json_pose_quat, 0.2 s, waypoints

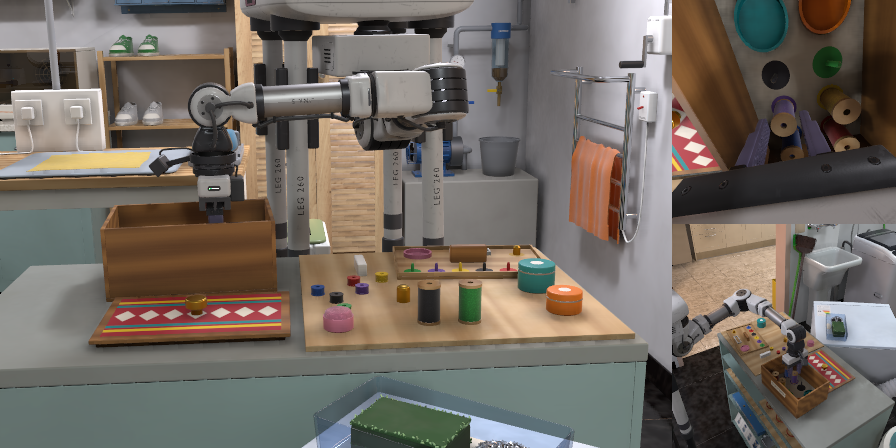R 580 -387 60, 0 0 -100, -99 12 0, 40. Base. Camera 1835 -526 390, -94 25 -23, 26 97 -2
{"arm": {"position": [0.580, -0.387, 0.060], "rotation": [0.000, 0.662, -0.750, 0.003], "gripper": 0.040}, "base": [0.000, 0.000, 0.000]}

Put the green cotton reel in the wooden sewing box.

{"arm": {"position": [0.581, -0.387, 0.107], "rotation": [-0.001, 0.662, -0.750, 0.004]}}
